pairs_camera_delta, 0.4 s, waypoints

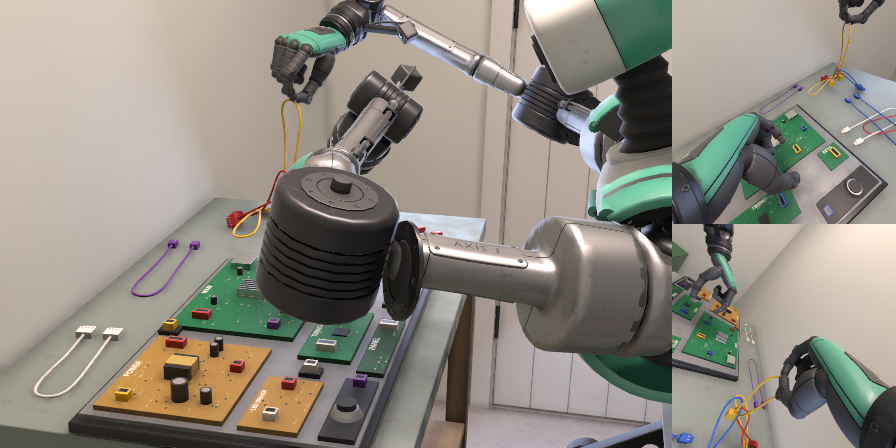R -66 -177 1448, -39 92 0, -49 -20 -85, 0, tips 18 41 107, 20 54 108, 6 45 63, -10 43 56, -22 42 50. L -6 2 1204, 15 77 62, 89 16 -42, 32, tips 15 -14 125, 15 -79 126, 6 -44 75, -10 -41 66, -22 -39 60. Base. Camera 514, 0 -95 -32

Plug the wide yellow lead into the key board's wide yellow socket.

R: position x=+3 y=-17 z=-7 rotation rx=+0.0 ry=-5.4 rz=-1.7 thumb thumb_x=+1 thumb_y=+8 thumb_z=-5 index index_x=+1 index_y=-7 index_z=-4 middle middle_x=+0 middle_y=+0 middle_z=+0 ring ring_x=+0 ring_y=+0 ring_z=+0 little little_x=+1 little_y=-1 little_z=+1 | L: position x=+0 y=+0 z=+0 grip=+1 thumb thumb_x=+0 thumb_y=+0 thumb_z=+0 index index_x=+0 index_y=+0 index_z=+0 middle middle_x=+0 middle_y=+0 middle_z=+0 ring ring_x=+0 ring_y=+0 ring_z=+0 little little_x=+0 little_y=+0 little_z=-1 | base forward=+0 left=+0 turn_left=+0.0
